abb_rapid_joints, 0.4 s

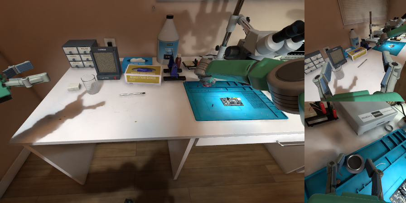R joints 90 7 52 41 68 53 90, 807 -271 37, 60 -40 -69, -55 -83 1, 55. L joints 119 110 62 140 83 11 4, 427 376 293, 84 -53 -7, -53 -85 6, 116. Torso joints 231. Base. Camera 125 11 488, 71 7 -70, 9 -100 0
T_ROB_R: MoveAbsJ [89.9,6.8,51.5,41.2,68.2,53.2,89.7], vmax, fine, tool0;
T_ROB_R: g_MoveTo 55.4;
T_ROB_L: MoveAbsJ [119.1,109.8,62.3,140.2,82.8,11.3,4.3], vmax, fine, tool0;
T_ROB_L: g_MoveTo 116.0;
Set_torso [231.1];
Set_base [0.0,0.0,0.0];

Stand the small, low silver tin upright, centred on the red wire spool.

T_ROB_R: MoveAbsJ [92.6,8.3,51.1,46.5,67.4,54.8,92.2], vmax, fine, tool0;
T_ROB_L: MoveAbsJ [119.1,109.9,62.4,140.3,82.9,11.3,4.2], vmax, fine, tool0;
Set_base [0.0,0.1,0.0];
